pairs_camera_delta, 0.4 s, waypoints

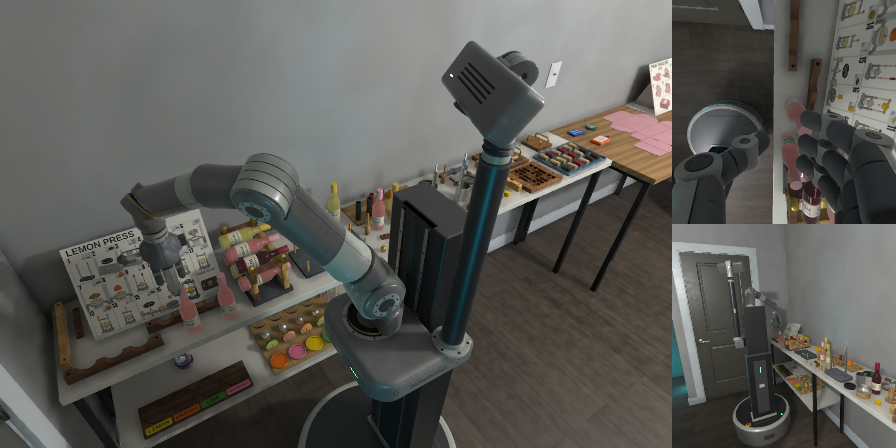R -451 161 1183, -2 75 66, -49 -59 65, 32, tips 0 -29 176, 30 27 178, 0 27 178, -30 27 178. Base. Camera 1906, -1 -79 -62

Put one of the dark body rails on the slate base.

position x=+0 y=-1 z=+1 rotation rx=+0.0 ry=+0.4 rz=+0.3 grip=+1 thumb thumb_x=+0 thumb_y=-1 thumb_z=+0 index index_x=+0 index_y=+0 index_z=+0 middle middle_x=+0 middle_y=+0 middle_z=+0 ring ring_x=+0 ring_y=+0 ring_z=+0 | base forward=+8 left=+0 turn_left=+1.6
